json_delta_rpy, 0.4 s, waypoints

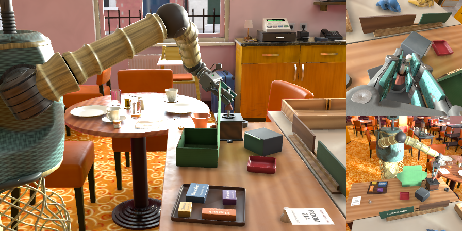R 895 -24 978, 40 -72 -56, -88 -48 -1, 17. Base. Camera 18 -1481 1408, 37 88 -29, 92 -39 -2

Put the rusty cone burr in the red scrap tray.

{"arm": {"position": {"x": -1.8, "y": -10.5, "z": 117.6}, "rotation": {"roll": -0.6, "pitch": -0.3, "yaw": 2.1}, "grip": 0.06}, "base": {"forward": -0.1, "left": 0.0, "turn_left": 0.0}}
